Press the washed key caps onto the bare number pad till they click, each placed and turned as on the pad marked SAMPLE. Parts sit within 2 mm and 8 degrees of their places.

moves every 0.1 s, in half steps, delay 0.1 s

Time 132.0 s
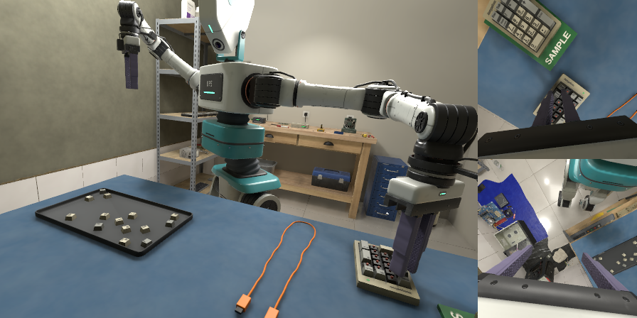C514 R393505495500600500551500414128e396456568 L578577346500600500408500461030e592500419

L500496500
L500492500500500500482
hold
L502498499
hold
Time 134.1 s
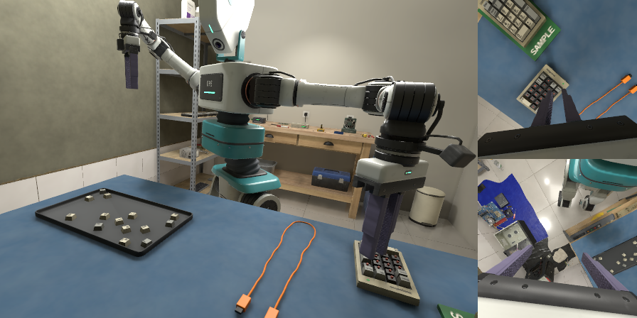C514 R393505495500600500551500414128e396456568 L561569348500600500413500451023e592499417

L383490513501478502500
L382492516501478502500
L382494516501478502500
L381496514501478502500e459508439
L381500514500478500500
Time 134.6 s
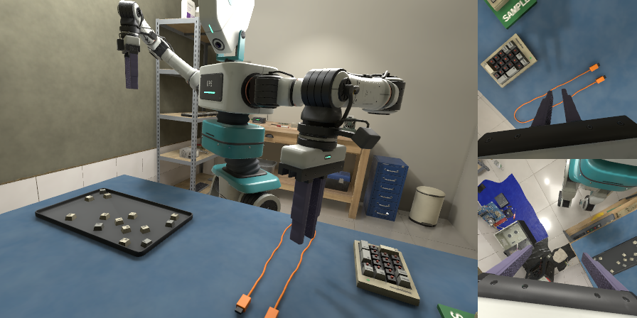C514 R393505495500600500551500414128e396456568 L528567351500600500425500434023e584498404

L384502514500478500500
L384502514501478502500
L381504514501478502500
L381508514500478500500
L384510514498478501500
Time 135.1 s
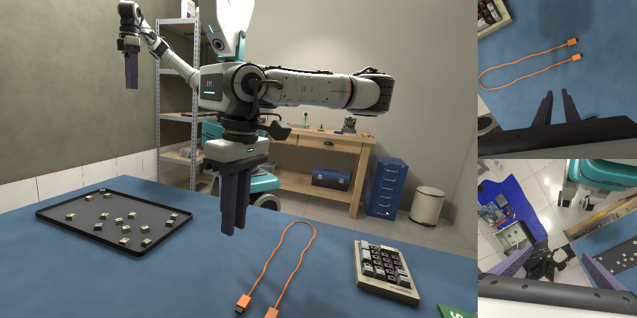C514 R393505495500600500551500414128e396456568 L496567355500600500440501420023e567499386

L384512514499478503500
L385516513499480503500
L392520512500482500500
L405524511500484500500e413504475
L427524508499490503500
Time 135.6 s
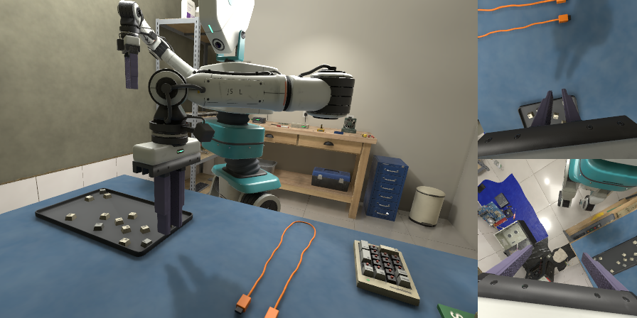C514 R393505495500600500551500414128e396456568 L465572359501600501456501410023e541501374

L449520506499494503500
L470516505
L485508502
L496504500
hold
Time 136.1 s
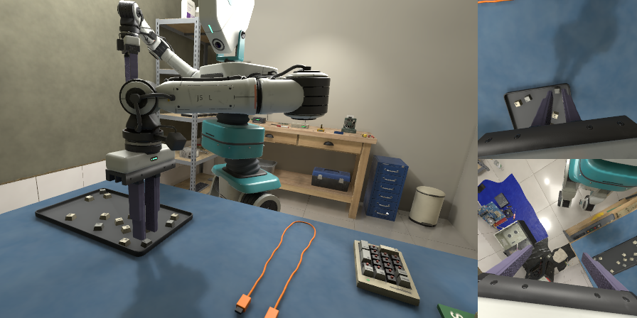C514 R393505495500600500551500414128e396456568 L455576360500600501460500408023e529502371

hold
hold
hold
L500510500
L502520499
L502526499
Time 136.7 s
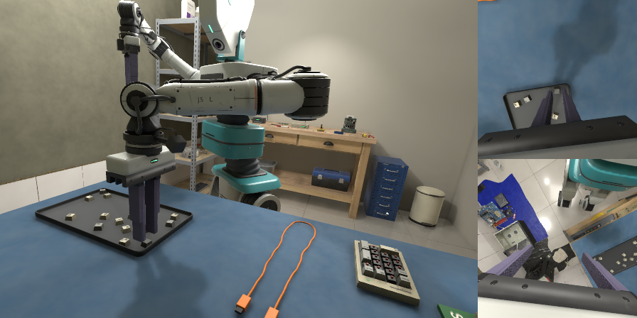C514 R393505495500600500551500414128e396456568 L455578360500600500460500408023e529502371

L500524500
L500514500
L500506500499500498492
hold
L500502500500500500500
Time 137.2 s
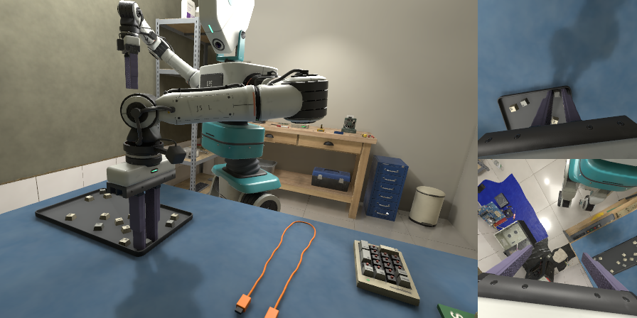C514 R393505495500600500551500414128e396456568 L455582360500600500460500408023e529503371

hold
hold
hold
L500500500500500500495
hold
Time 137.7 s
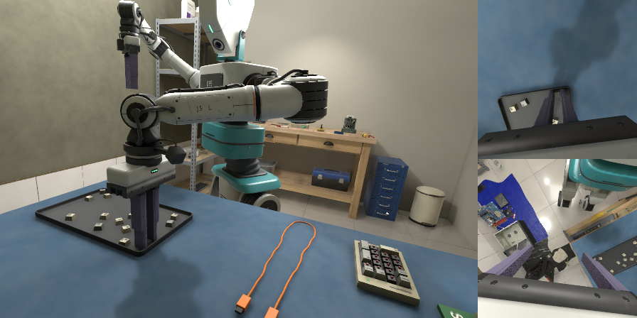C514 R393505495500600500551500414128e396456568 L455582360500600500460500408016e529503371

L500504500500500500492
L500504500500500500492
L502508499500500500493
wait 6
L502486499
L506466498
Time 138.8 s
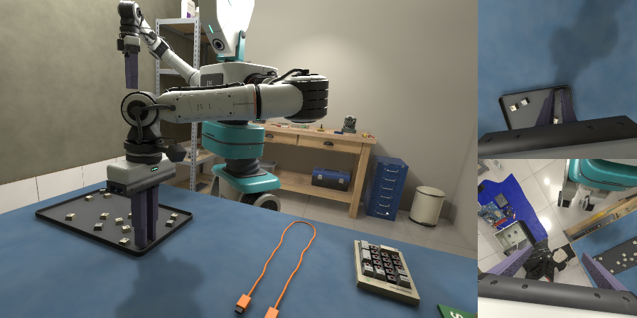C514 R393505495500600500551500414128e396456568 L455581360500600500460500408014e529503371

L519464497500492500500
L543476497500482500500
L568484492500472500500
L590486488502464499500
L604488489502458499500
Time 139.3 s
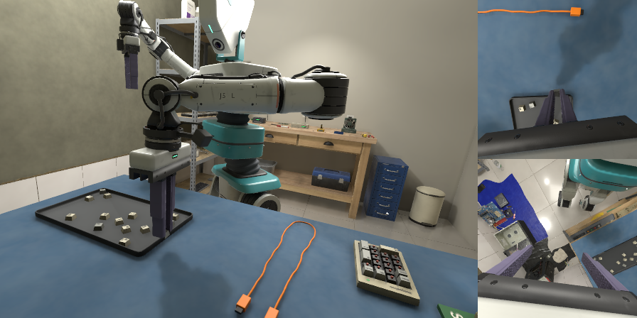C514 R393505495500600500551500414128e396456568 L467574359499600499475499403014e538501373

L610490490502456499500
L611492489502454499500
L610492487502454499500
L612494486499456498500e581496553
L613498488499456498500e577500558
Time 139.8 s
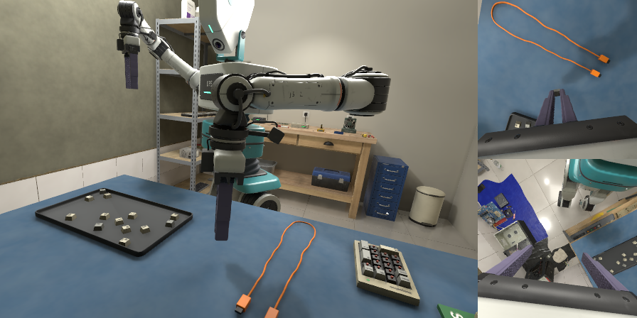C514 R393505495500600500551500414128e396456568 L497571355499600500518500402014e564498384

L611498489502454499500
L612498486502454499500
L612500486502456499500
L611502489500456500500e548500562
L613502488499454498500
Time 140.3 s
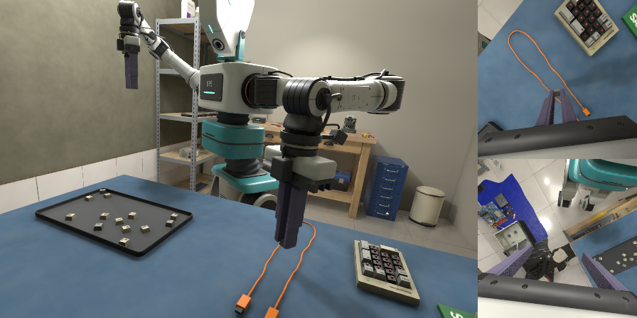C514 R393505495500600500551500414128e396456568 L527571352499600500557501418014e582497401

L612504486499454498500
L612504486501456497500
L610504487500456500500e520502539
L604506489500460500500e516506533
L592508489499468498500
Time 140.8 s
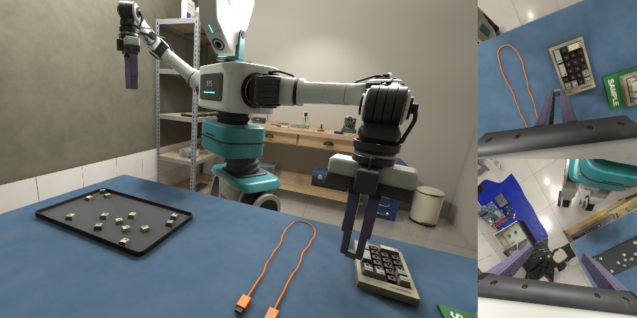C514 R393506495500600500551500414128e396456568 L558572349499600500586501449014e591497415

L573508492499478498500
L553508495499486498500
L531506497
L515504498
L506502498
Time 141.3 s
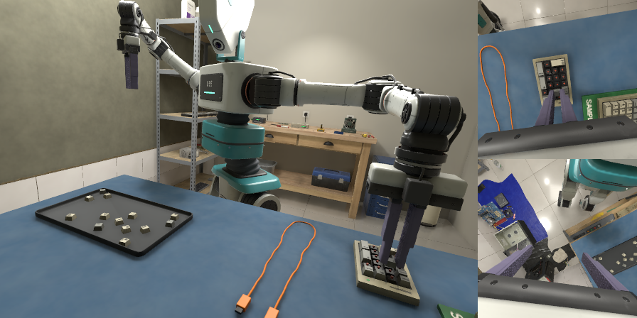C514 R393505495500600500551500414128e396456568 L573574347500600500593500463014e593497419

hold
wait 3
L496502493
L494504487502500499500
L496508490
L499512498
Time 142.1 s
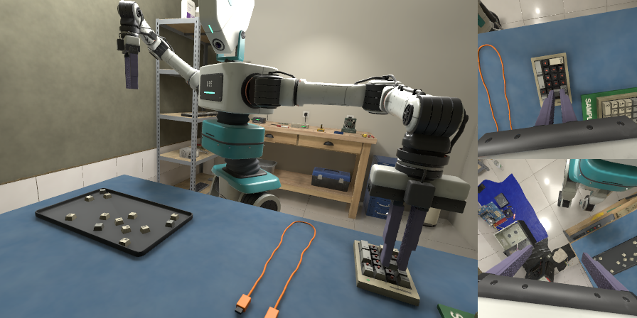C514 R393505495500600500551500414128e396456568 L573574346500600500593500462014e592497418

L500512500
L500508500500500500510
L500504500500500500505
hold
L500504500
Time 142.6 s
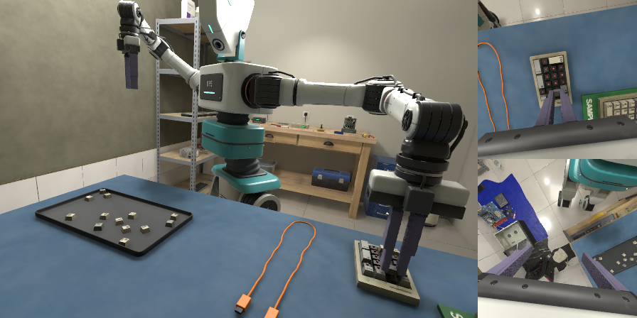C514 R393505495500600500551500414128e396456568 L573576345500600500593500462014e591498417

L500502500
L503496508
L504490514500500500487
L504492510
L502498503
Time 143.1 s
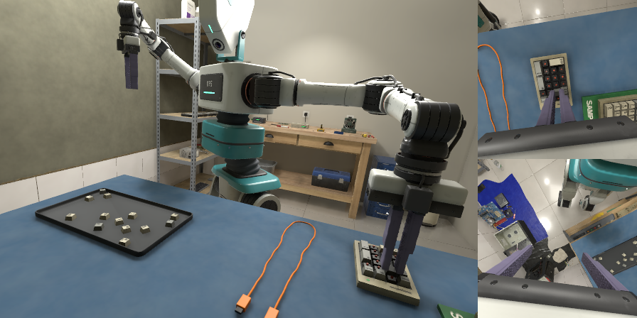C514 R393505495500600500551500414128e396456568 L573576347500600500593500462002e592498419

hold
hold
L500506500
L500512500
L500516500
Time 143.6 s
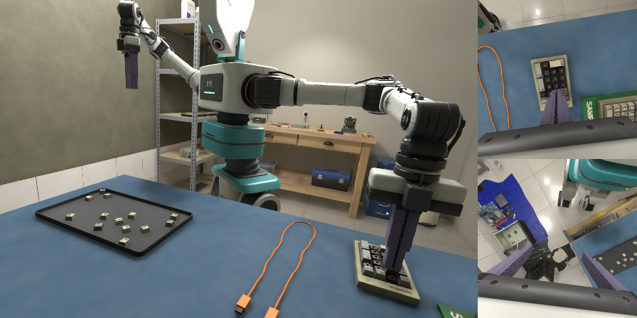C514 R393505495500600500551500414128e396456568 L574576347500600501593500462003e592497419

L500514500
L500516500
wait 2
L502496499
L497480499501500502525
L478470502e501502502
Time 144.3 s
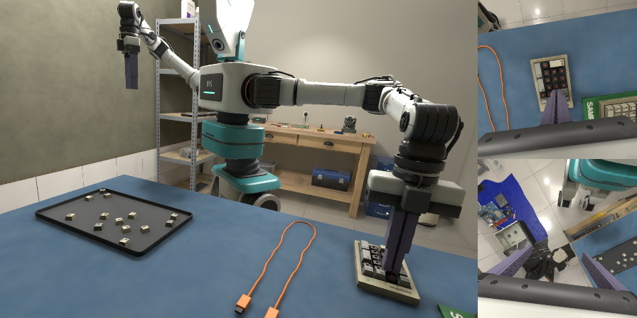C514 R393506495500600500551500414128e396456568 L574577347500600500593500462003e592498419

L456472509500502500500e499498498
L429480512e495496489
L406482517500504500500
L390482517500504500500
L387486520500504500500
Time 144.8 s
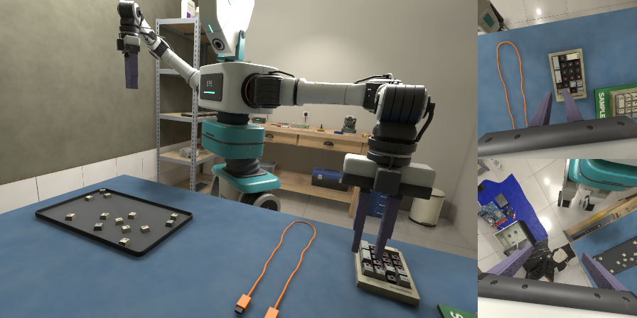C514 R393505495500600500551500414128e396456568 L559570350500600500592500461028e592497417

L384490519501504502500
L382492520501504502500e467504445
L380494519501504502500e461510439
L380496519501504502500e455510436
L382496520501506502500
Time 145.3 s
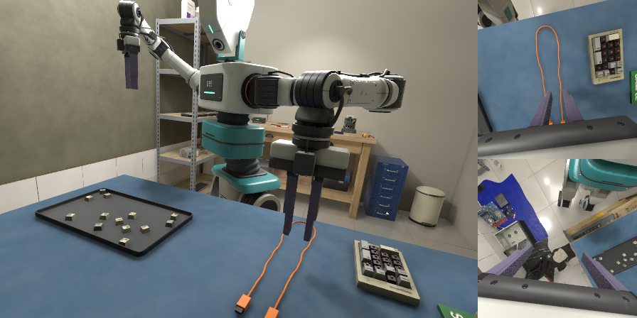C514 R393505495500600500551500414128e396456568 L527567355500600500591500458028e584497404

L382498520
L382500520500504500500
L382500520500504500500
L382502520501504502500
L382504520499504503500
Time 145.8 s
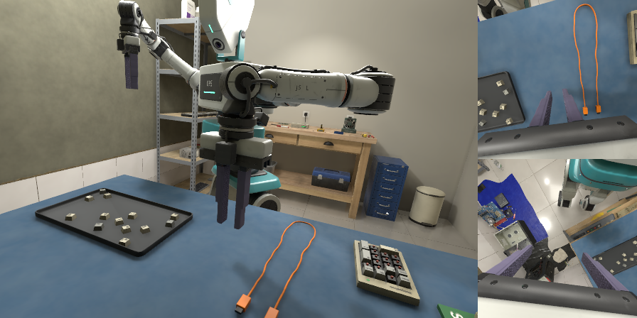C514 R393505495500600500551500414128e396456568 L494567360501600500589499454028e565498385

L381506518499506503500
L381506518
L382508520500504500500
L382510520498504501500e391504477
L382514520499506503500
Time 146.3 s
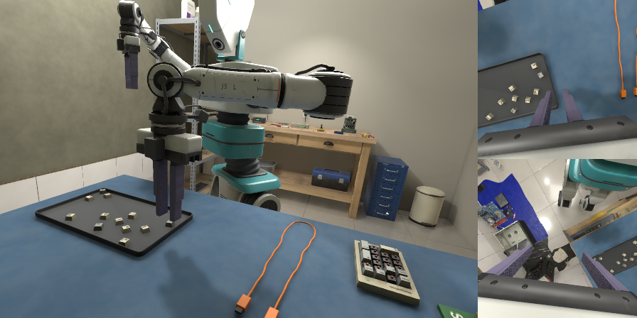C514 R393505495500600500551500414128e396456568 L462568366501600501587500450028e536501372

L386516518
L393520518498504501500
L404522516
L426522511499502503500
L449520506
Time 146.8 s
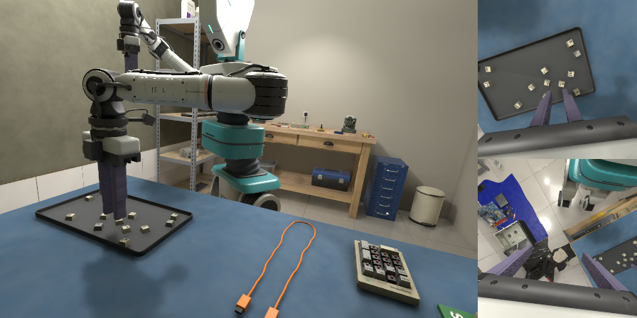C514 R393505495500600500551500414128e396456568 L432573371501600500585499447028e507504372

L469512503
L485508502
L496504500
hold
hold
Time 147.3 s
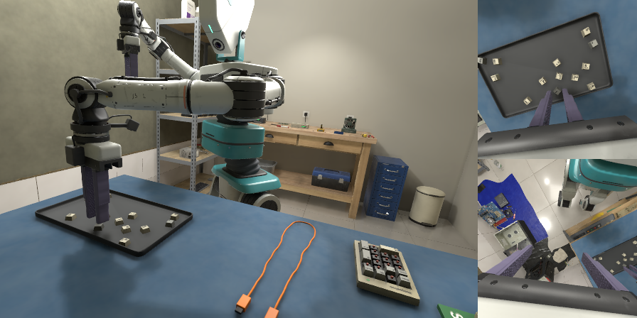C514 R393505495500600500551500414128e396456568 L424576372500600500585500447028e499505374

hold
hold
L500510500
L500520500499500498500
L500522500
L500516500
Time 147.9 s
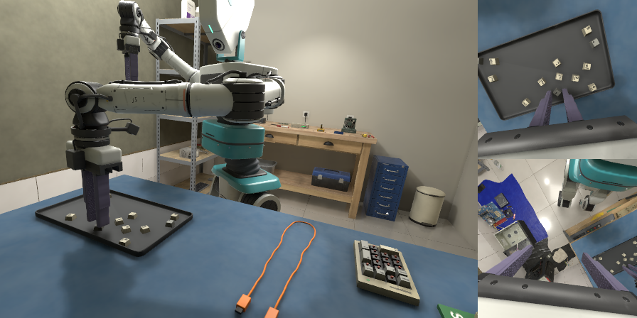C514 R393505495500600500551500414128e396456568 L424579372500600500585500447028e499506374

L500508500
L500504500500500500472
hold
hold
hold
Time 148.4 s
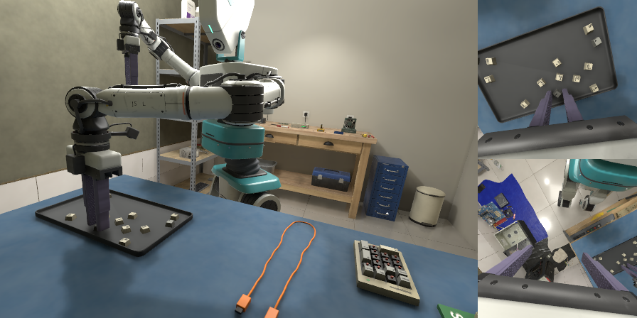C514 R393505495500600500551500414128e396456568 L424581372500600500585500447026e499507374

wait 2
L500498500
L500482500
L504468500
L521470496500490500500e523480492
L547480492502476499500
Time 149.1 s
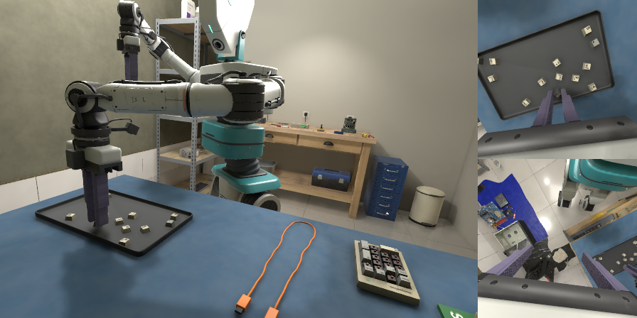C514 R393505495500600500551500414128e396456568 L424577372500600500585500447020e499506374

L575484488502460499500
L597486486500448500500
L611488484500440500500
L617490483502436499500
L620492481502434499500
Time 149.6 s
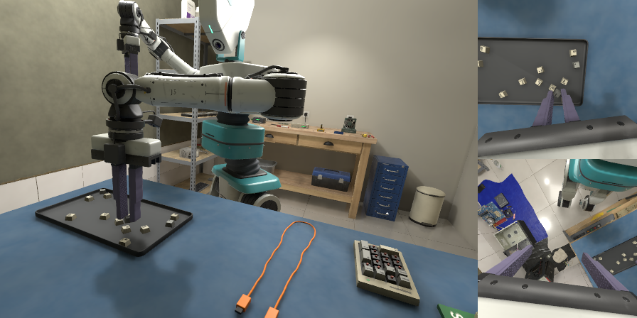C514 R393505495500600500551500414128e396456568 L446573369500600499599500484020e521503371

L620494481502434499500
L620496481502436499500
L620496481502436499500
L621496482502434499500
L621498482501434497500
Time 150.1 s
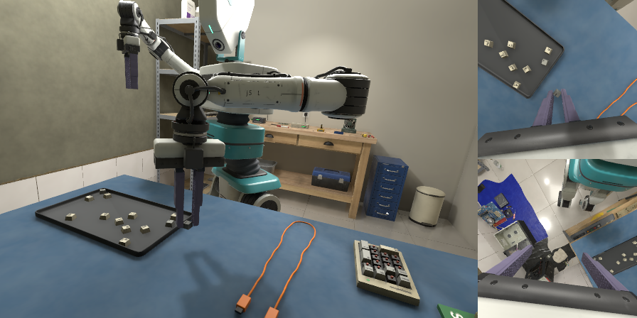C514 R393505495500600500551500414128e396457568 L479571364499600500590501544020e553500378

L620500481501436497500
L619500482502436499500e584492565
L621500482500436500500
L620500481499436498500
L620502481501436497500
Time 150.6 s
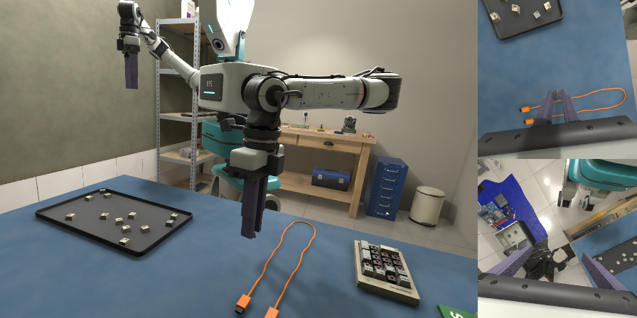C514 R393505495500600500551500414128e396456568 L512571359499600500547500588020e577497396

L619502482501436497500e545492564
L620504481499436498500e540496563
L619506482500436500500e535500559
L610506483500444500500
L599508485499454498500
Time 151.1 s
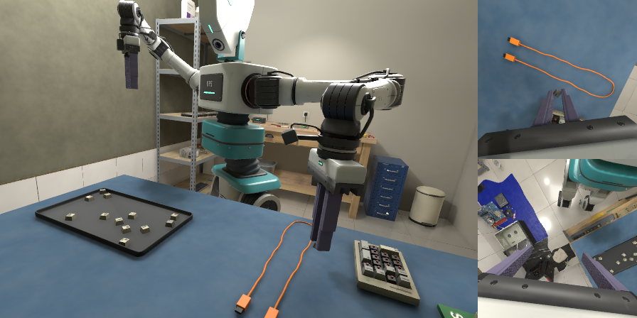C514 R393505495500600500551500414128e396456568 L545571354500600501487499599020e590495413

L580508487499468498500
L558506491499482498500
L535506495499492498500
L518504495
hold
